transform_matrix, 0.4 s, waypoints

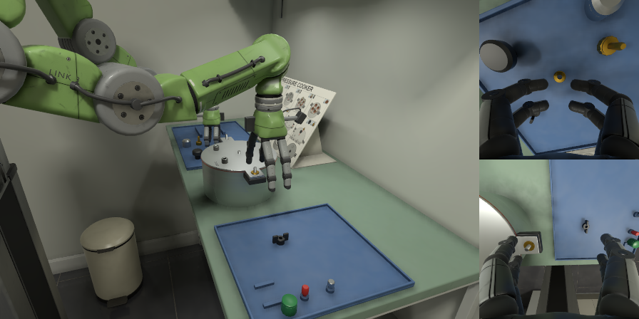R 468 -99 156, 0 0 -100, -13 -99 0, 126, tips 18 -73 147, 18 74 147, -18 74 147, -18 -73 147. L 523 417 32, 0 -1 -100, 45 90 0, 30, tips 19 23 131, 18 -23 131, -18 -23 130, -18 23 130. Base. Camera 141 -639 465, 39 83 -41, 90 -43 -1
right matrix: 0.991 -0.135 0.003 0.468 -0.135 -0.991 -0.002 -0.099 0.003 0.001 -1.000 0.156; gripper: 0.126; thumb: 0.018 -0.073 0.147; index: 0.018 0.074 0.147; middle: -0.018 0.074 0.147; ring: -0.018 -0.073 0.147
left matrix: -0.895 0.445 0.002 0.523 0.445 0.895 -0.005 0.417 -0.004 -0.004 -1.000 0.032; gripper: 0.030; thumb: 0.019 0.023 0.131; index: 0.018 -0.023 0.131; middle: -0.018 -0.023 0.130; ring: -0.018 0.023 0.130
base: 0.000 0.000 0.000

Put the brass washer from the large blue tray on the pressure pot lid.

right thumb: 0.018 -0.074 0.147; middle: -0.018 0.073 0.147
left matrix: -0.895 0.445 0.002 0.524 0.445 0.895 -0.005 0.416 -0.004 -0.003 -1.000 0.002; thumb: 0.019 0.023 0.132; ring: -0.018 0.022 0.130
